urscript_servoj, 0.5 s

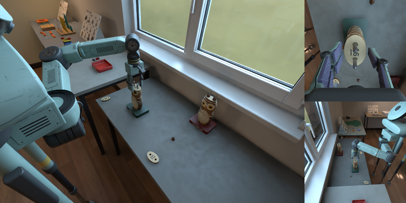R joints -73 102 77 112 74 97 58, 649 117 191, 0 0 -100, 99 -16 0, 58. Torso joints 608. Base. Camera 186 -438 697, 55 51 -66, 68 -73 1
servoj([-1.2824, 1.7841, 1.3379, 1.9576, 1.2839, 1.6959, 1.0146])
rq_move(132)
set_torso([0.608])
set_base([0.000, 0.000, 0.0000])

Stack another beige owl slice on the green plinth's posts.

servoj([-1.2533, 1.8654, 1.2455, 1.8724, 1.1813, 1.7811, 1.0242])
rq_move(124)
set_base([0.000, 0.000, -0.0001])
